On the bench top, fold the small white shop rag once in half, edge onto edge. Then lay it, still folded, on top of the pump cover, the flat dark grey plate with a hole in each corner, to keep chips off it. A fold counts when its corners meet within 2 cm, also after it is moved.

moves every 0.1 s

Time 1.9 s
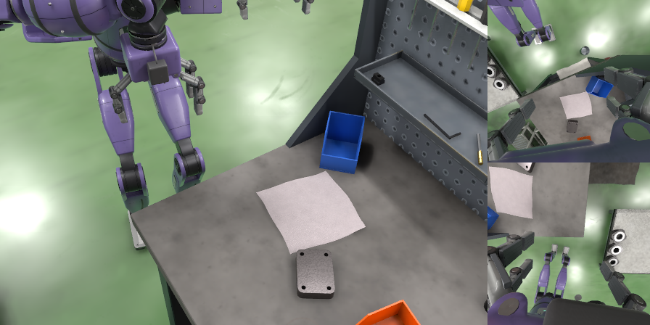C547 R461672445500600500406500466128e383628471 L519664523499600501594501534128e539620602

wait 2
L501500500
L502501501499502501500
L504502502499503501500e503505504
L506503502499504501500e502504506
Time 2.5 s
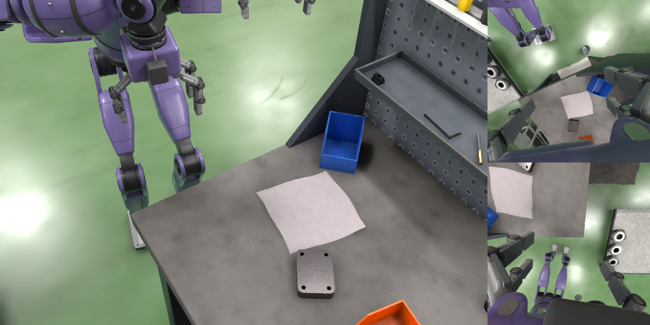C547 R461672445500600500406500466128e383628471 L520664523498600500595502532128e540622603

L506504502498505502500e504506506
L507505502498506502500e507509507
L508506503498507502500e507511506
L508507502498508503500e508513507
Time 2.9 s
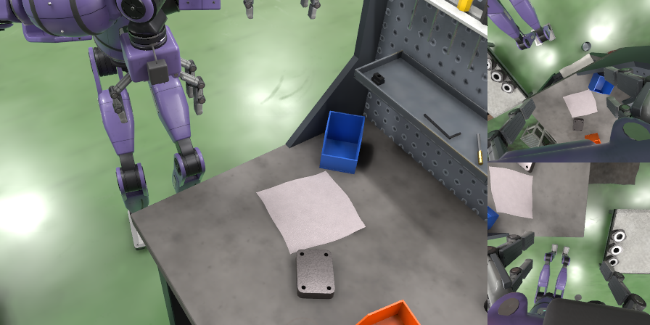C547 R461672445500600500406500466128e383628471 L522666524495600497597505524128e543626606

L508508501497509503500e509514506
L508510501497511503500e510515505
L506512500497513503500e511517504
L504513498496514503500e512519502
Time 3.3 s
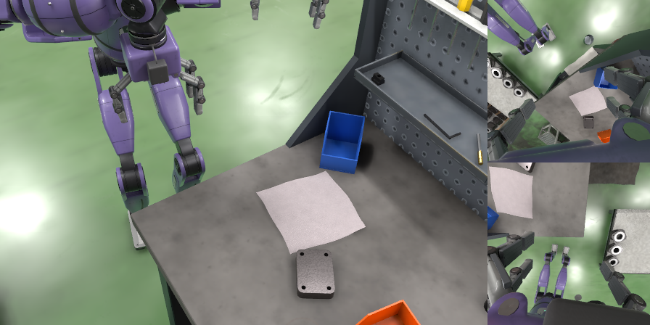C547 R461672446500600500406500466128e383628471 L526671524488599493599512505128e548633608

L503514497496515503500e512519500
L501515496496517502500e512519497
L498515494496519502500e513520493
L495515491496520502500e512518490
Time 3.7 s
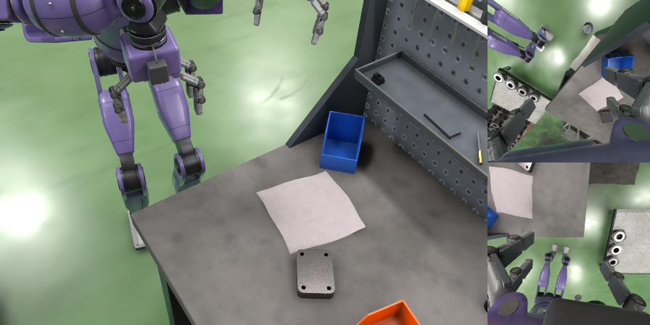C547 R461672446500600500406500466128e383628471 L527677523483598491597516482128e553642607

L493516490496521502500e512518488
L490516489496522501500e511516486
L488514488496523500500e510514483
L486513489496523500500e509512481
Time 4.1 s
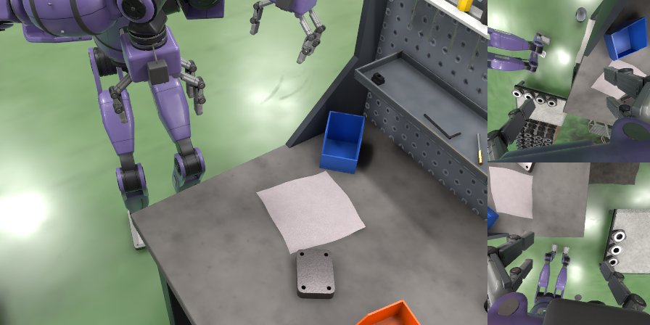C547 R461672445500600500406500466128e383628471 L523684518477597491585516450128e558649601

L484512488496524499500
L483511488495524498500
L482510489496524498500e503503479
L482508490496525497500e502498478
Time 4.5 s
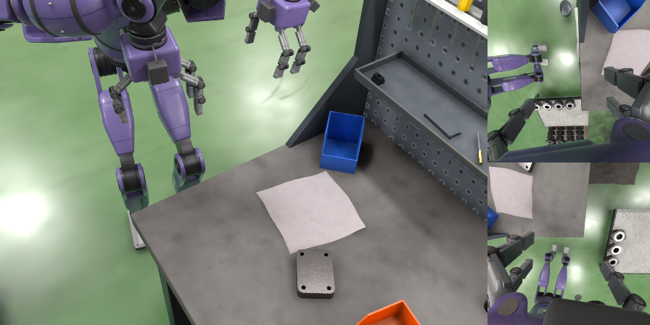C547 R461672445500600500406500466128e383628471 L515690513475597495557510419128e561652591

L482507490496526496500e501496477
L483507492497523495500e499493479
L485505494497522495500e498492481
L486503495497521495500e497491482
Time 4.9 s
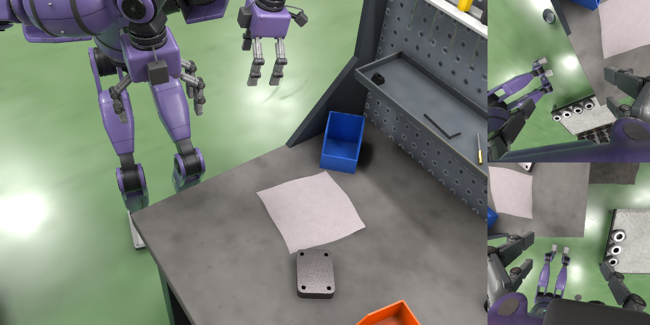C547 R461672445500600500406500466128e383628471 L507692509481598498523502403128e561649582

L487504496498520495500e496489484
L489503496498519494500e495488485
L492502497499517494500e495488487
L493501498499515495500e495488490
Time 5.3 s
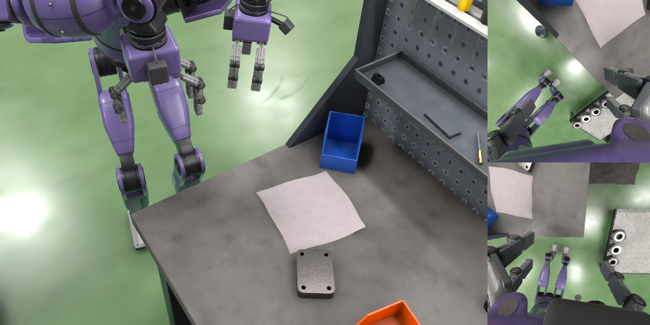C547 R461672445500600500406500466128e383628471 L503694507488599499496499400128e559644575

L494501499499513495500e495488492
L496501499499512495500e495489493
L497500499500510496500e496490495
L498500500500508497500
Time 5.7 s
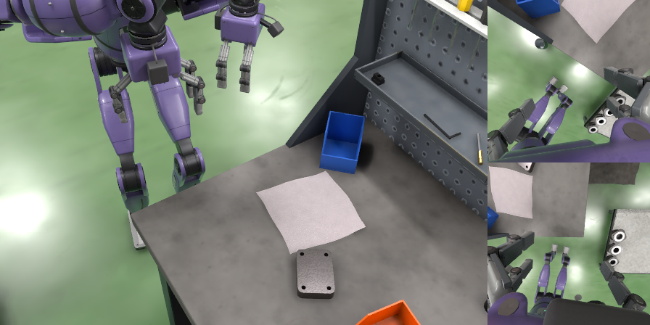C547 R461672445500600500406500466128e383628471 L500694507496600500474499403128e556639571

L499500500500507497500e497493498
L499500500500505497500
L499500500499503498500
hold
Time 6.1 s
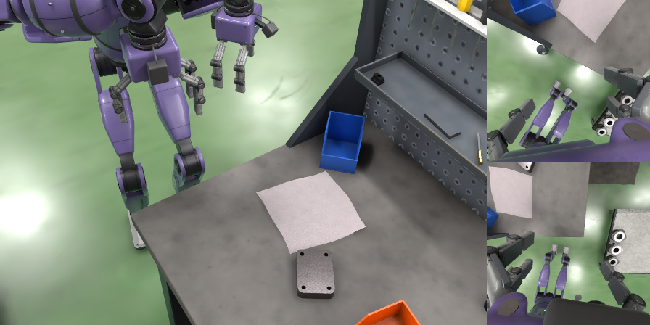C547 R461672445500600500406500466128e383628471 L500694507500600500466500406128e555637570

hold
R493500498 L502502486501504500500
R483500496 L505505471501509500500e499505477
R471501492 L507507461500512500500e498509471
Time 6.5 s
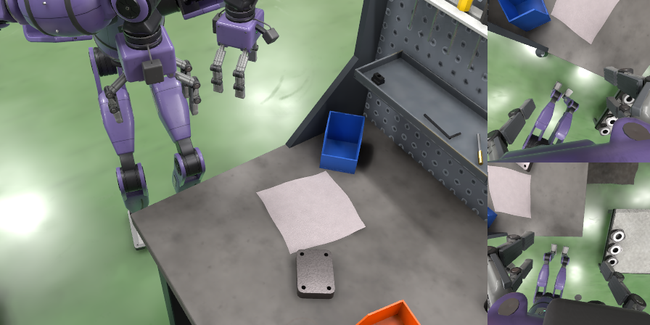C547 R458671445500600500406500466128e380629471 L501695501500600500460500409128e555638565

R463501491 L510509458500515500500
R456500491 L513509460500517500500
R453499490 L517509463499517500500
R455500490e465504507 L522511463499517500500
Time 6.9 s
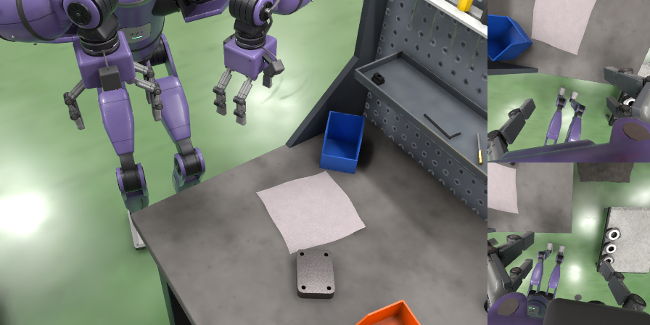C547 R439672441501600500406500466128e364631472 L507699483499600501438500421128e553641553

R460500491e470503508 L526513464499516500500
R470499493e479504506 L530514466499516499500
R480500495e487503504 L532514469499516499500
R491500498 L535514472499516499500
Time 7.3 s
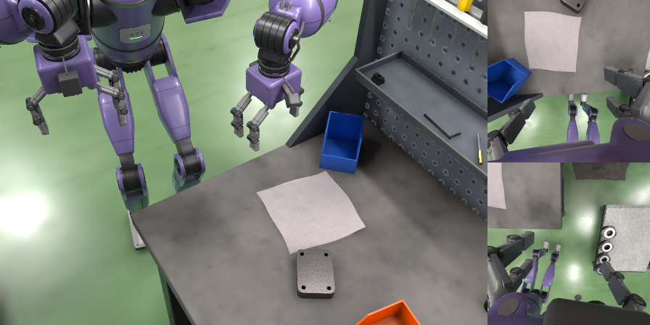C547 R426672438501600500406500466128e353633475 L517705469499600501422500437128e551645545

L538515474499515500500e498508489
R501500500 L538515476499513500500e497507488
L537514478499510499500
L532512482499508499500
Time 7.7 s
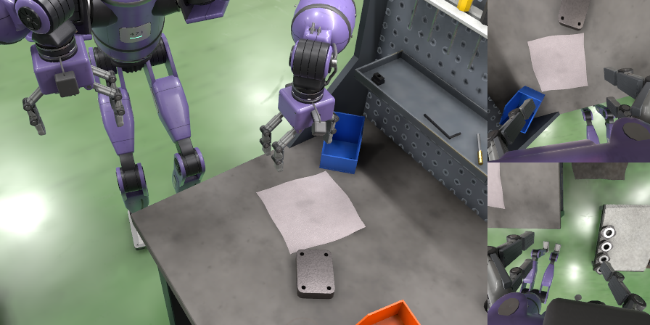C547 R424672437500600500406500466128e352633475 L535712457499600501410499457128e550650539

R500500500 L525509486499506499500
L514504492499504499500
hold
hold
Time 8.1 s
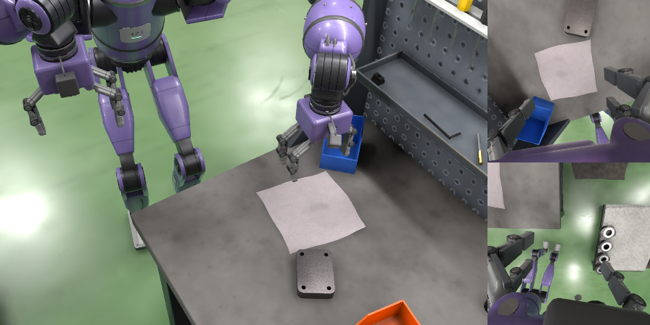C547 R424672437500600500406500466128e353633475 L542715453499600501407499463128e549652536

hold
hold
Le497491500
Le494483500
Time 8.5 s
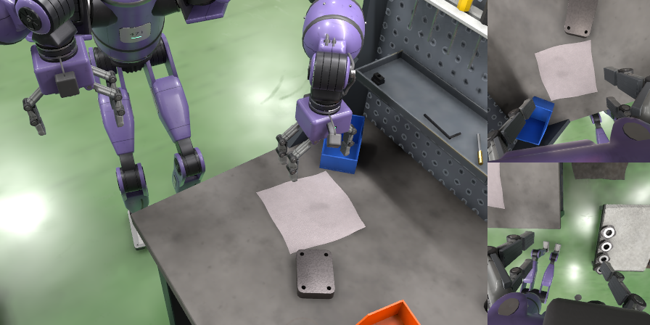C547 R424672437500600500406500466128e353633475 L542715453499600501407500463128e549650537

Le493482500
L499500500e492482499
Le492483499
Le492484499
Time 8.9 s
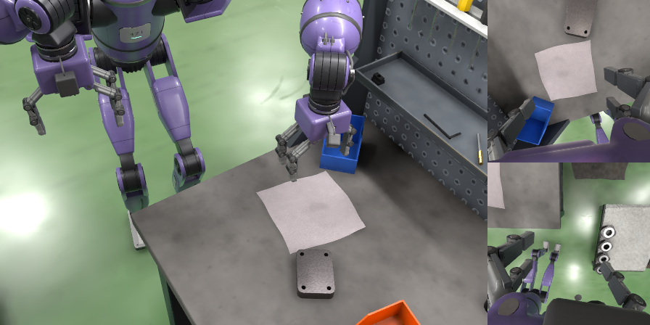C547 R424672437500600500406500466128e353633475 L542715453499600500407500463128e545642536

Le490483498
Le490485496
hold
hold
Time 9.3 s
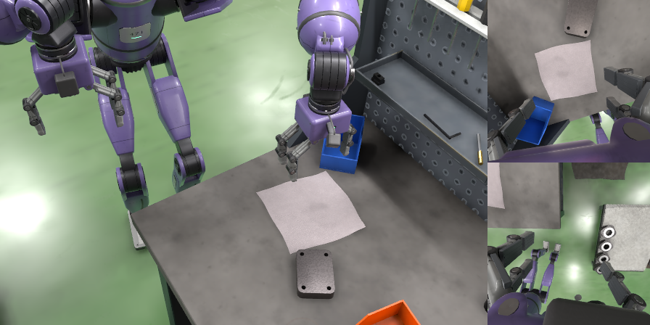C547 R424672437500600500406500466128e353633475 L542714453499600500407500463128e542637535

L501501501
hold
hold
L500510500500500500460
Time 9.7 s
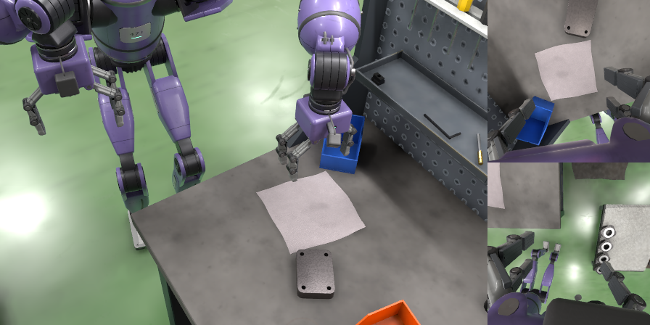C547 R424672437500600500406500466128e353633475 L542715453499600500407500463128e542637535

L500522500500500500460e505512498
L501532500500500500460e510523498
L501538500500500500460
L501542501499500500463
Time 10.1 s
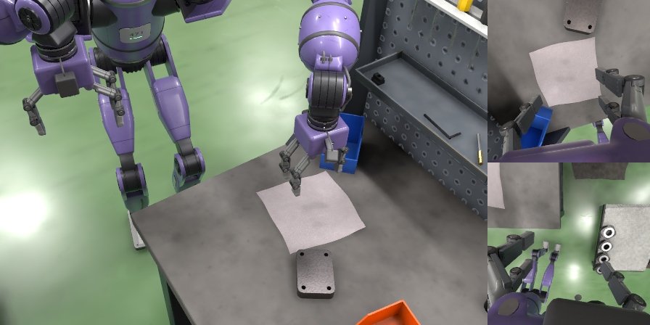C547 R424672437500600500406500466128e353633475 L543728453500600501407500462097e545645534

L500541500
L500539501e501514493
L500536500
L500529500
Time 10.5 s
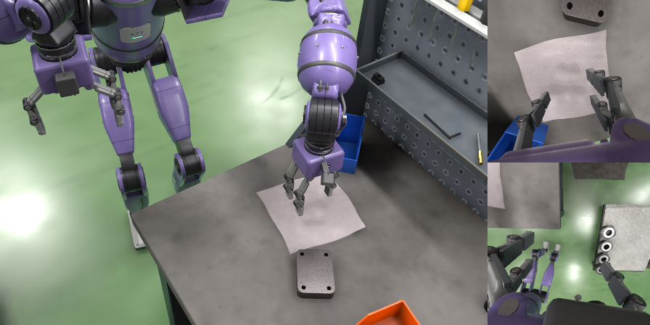C547 R424671437500600500406500466128e353633475 L543744453500600500407500462079e546652531

L500520500
L500509500
hold
hold
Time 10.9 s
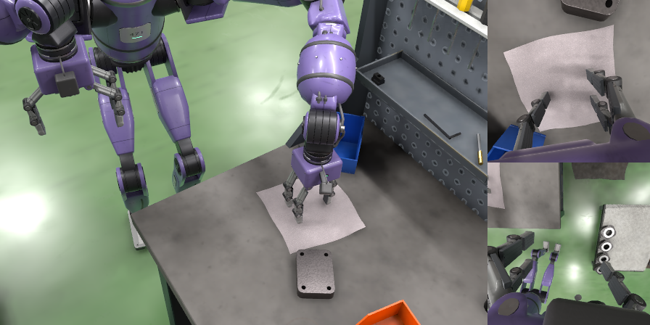C547 R424672437500600500406500466128e353633475 L543751453500600500407500462079e546655530

hold
hold
L500502500
L500504500
L500505500
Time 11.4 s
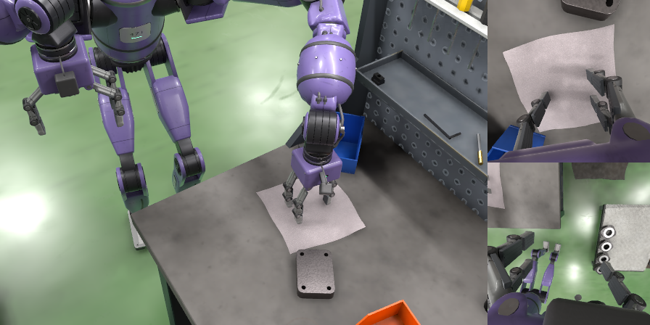C547 R424672437500600500406500466128e353633475 L543752453500600500407500462079e546655530

L500505500
L500506500
L500506500
L500506500
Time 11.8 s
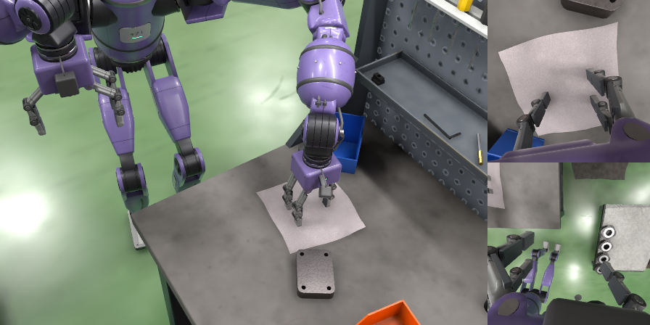C547 R424672437500600500406500466128e353633475 L543754453500600500407500462079e546657530

L501506500501500499500
L500500500500500500500
L501500500500500500500
hold
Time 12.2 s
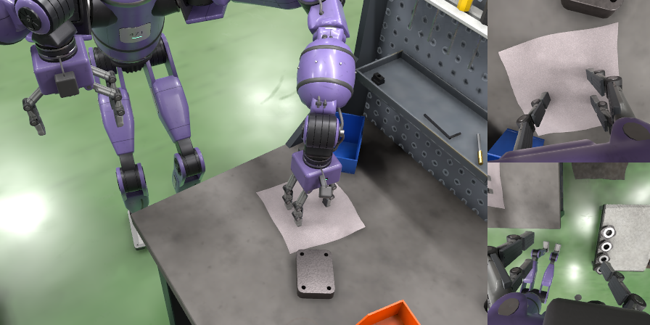C547 R424672437500600500406500466128e353633475 L543754453500600500407500462079e546657530

hold
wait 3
L500501500
L500502500
L500503500
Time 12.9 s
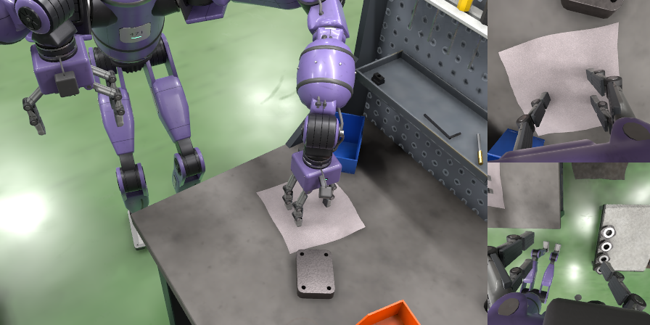C547 R424672437500600500406500466128e353633475 L543754453500600500407500462079e546657529

L500504500500500499493
L500503500
L500503500500500500490
L501502500
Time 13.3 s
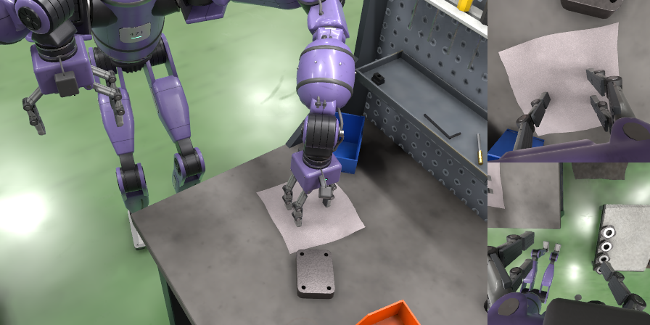C547 R424672437500600500406500466128e353633475 L543754453500600500407500462079e546657530

hold
L501503500501500499490
L500503501501500499490
L501504501500500500490
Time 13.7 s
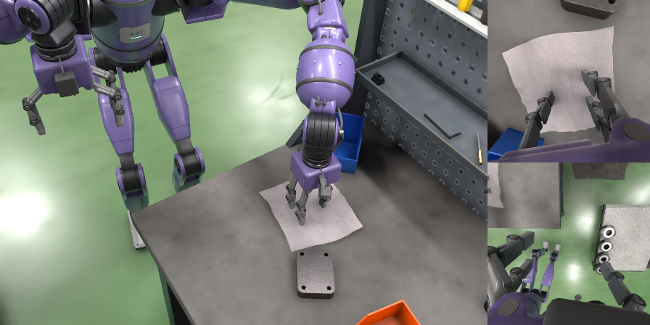C547 R424672437500600500406500466128e353633475 L542754453500600500407500462058e546657529

L502504500500500500490
L501504501500501499490
L499504501500501499490
L501504500500500500490
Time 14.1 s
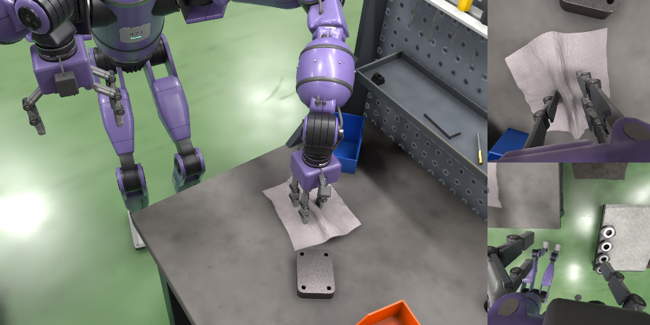C547 R424672437500600500406500466128e353633475 L542753453500600500407500463039e546657530

hold
L501504501
hold
hold
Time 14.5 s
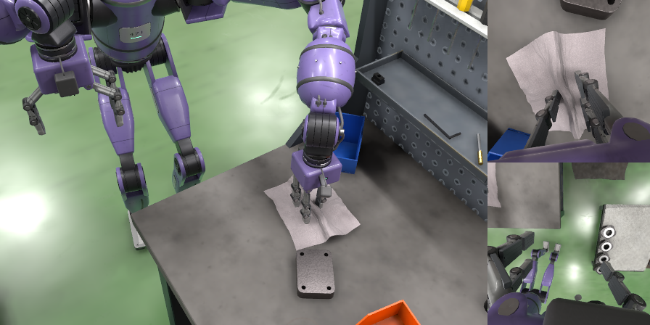C547 R424672437500600500406500466128e353633475 L543753453500600500407500463035e546657530

hold
hold
L501503501501500499494
hold
hold
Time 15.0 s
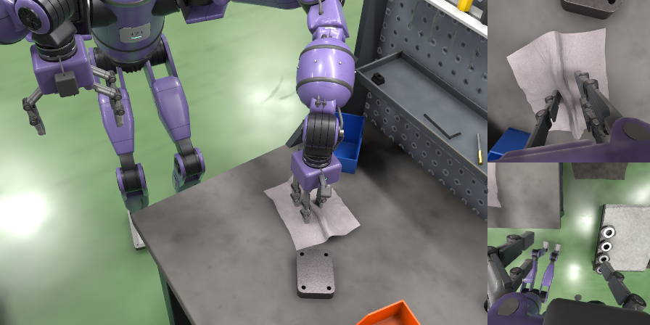C547 R424672437500600500406500466128e353633475 L543753453500600500407500463036e546657529

L500504501500500500500
hold
L501503501
hold
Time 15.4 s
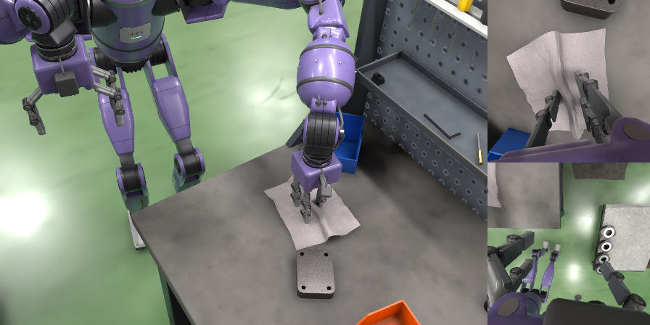C547 R424672437500600500406500466128e353633475 L543753453500600500407500463032e546657530

hold
L500504501
hold
L501504500500500499493
hold
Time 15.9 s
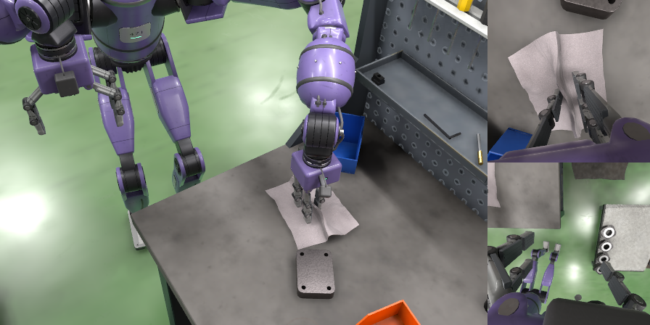C547 R424672437500600500406500466128e353633475 L543753453500600500407500463023e546657530

L501504500500500500493
L501504501
L501504501500500500493
hold
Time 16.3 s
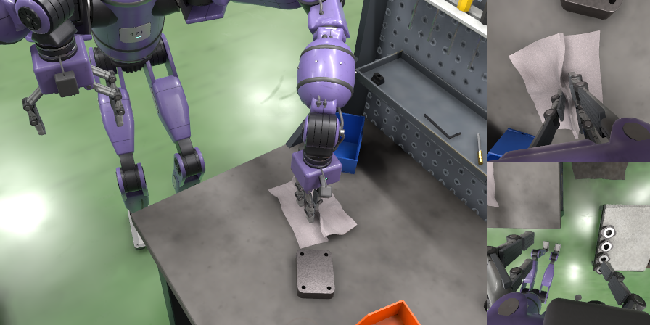C547 R424672437500600500406500466128e353633475 L543754453500600500407500463010e546657530

L500504500500500499496
hold
hold
hold
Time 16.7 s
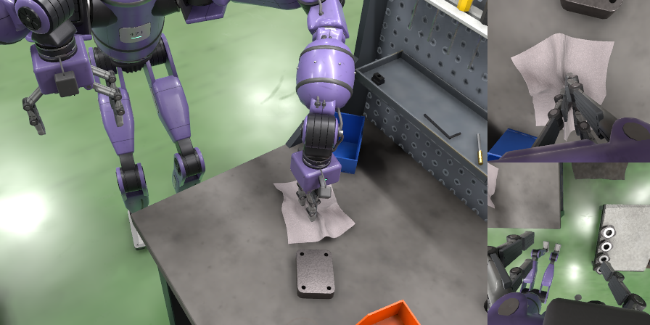C547 R424672437500600500406500466128e353633475 L543754453500600500407500463004e546657529

hold
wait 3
L499503501502500495500
L498502500504500491500
L497502499505500487500
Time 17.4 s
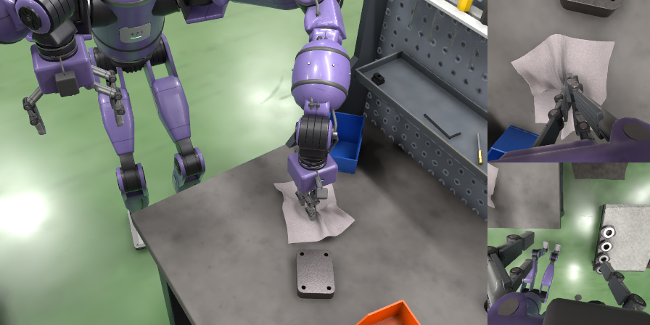C547 R424672437500600500406500466128e353633475 L542754453507600503407507463003e544656527

L496501499506500484500
L496500499507500483500
L497500499507500483500
L497499499507500483500e478503478
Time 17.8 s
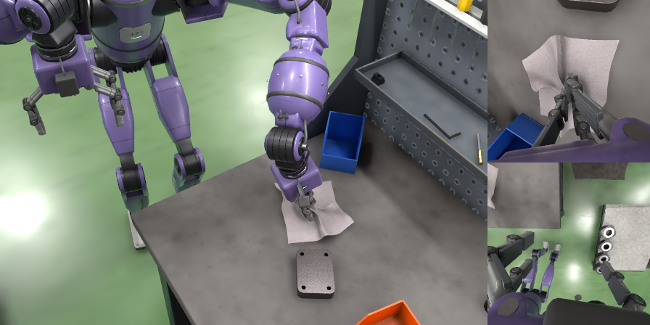C547 R424672437500600500406500466128e353633475 L541753452531594513412533465003e535655517

L497498499507500483500
L498497499506500483500e480510480
L498496499506500483500
L498497499507500484500
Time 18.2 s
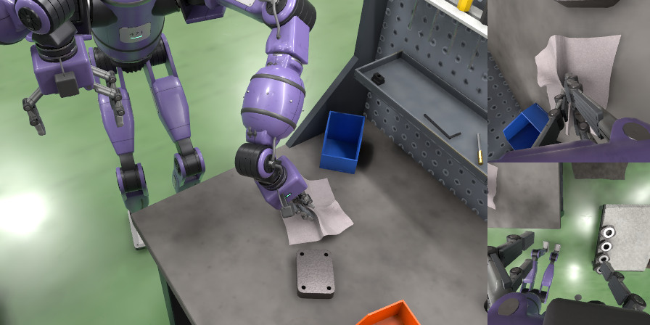C547 R424672437500600500406500466128e353633475 L540752452553582522424558470003e526658509

L498496499507500484500
L498495500506500483500
L499492500506500483500
L501483500507501484500
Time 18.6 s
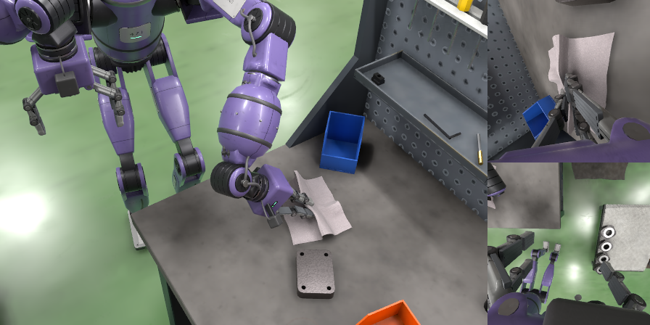C547 R424672437500600500406500466128e353633475 L539750452572563529442578476003e514663501

L503473501506500485500
L509466503504500488500
L515463505503500492500
L522466502503500495500
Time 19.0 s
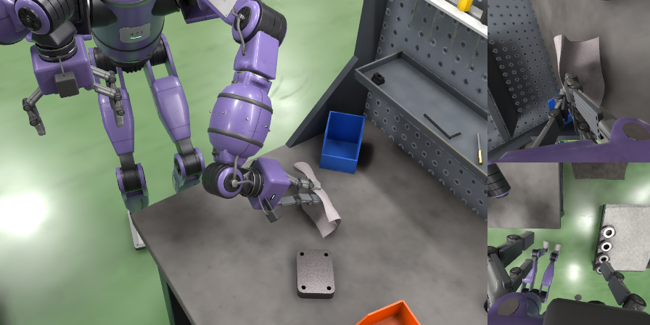C547 R424672437500600500406500466128e353633475 L543735453582547533456588483003e511659500

L527472496502501496500e504486506
L529485487501505497500e505497503
L530496480500510497500e511508503
Re501503499 L532502477500511497500e514516504
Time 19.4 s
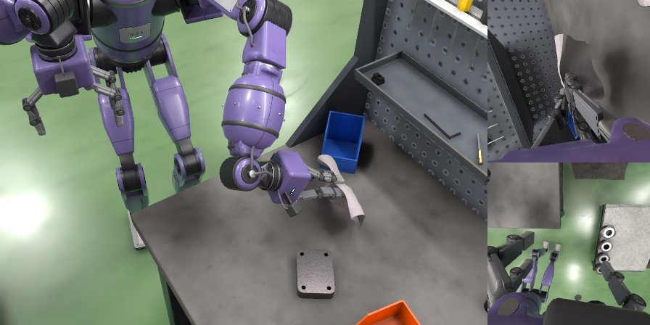C547 R424672437500600500406500466128e353633475 L556728448587542527460591487003e514657502

Re500501499 L534501474500511497500e512518503
L535501473500511497500e511518503
L534503474500511497500e510520502
L534503474500510497500
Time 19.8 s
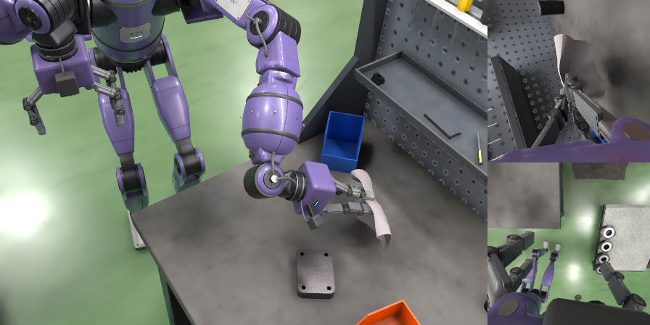C547 R424672437500600500406500466128e353633475 L571728437591538514462592494003e519665503

L534503474500510497500
L534503473501511497500
L534502473500511497500
L533502475500511497500
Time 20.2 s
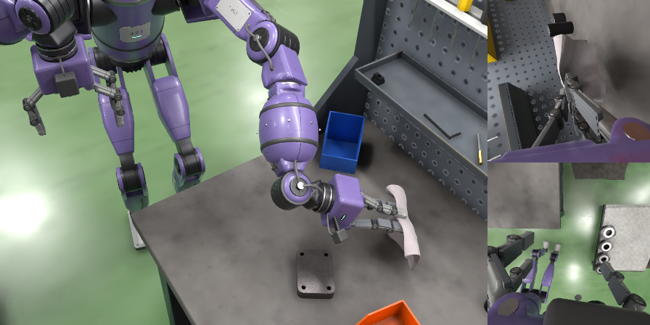C547 R424672437500600500406500466128e352633475 L587729425594534501466594500003e518675502

L530502476500510498500
L524502480500508498500
L516503486500507498500
L503507493500504500500
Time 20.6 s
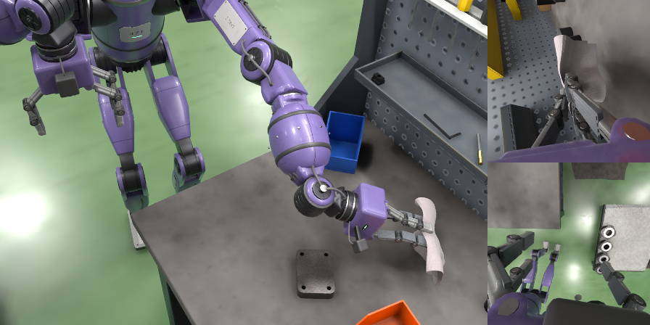C547 R424672437500600500406500466128e352633475 L597729417594531490469595504003e515685500

L492512498500502502500
L484517501500501503500
L480521502500500504500
L477523502500500504500
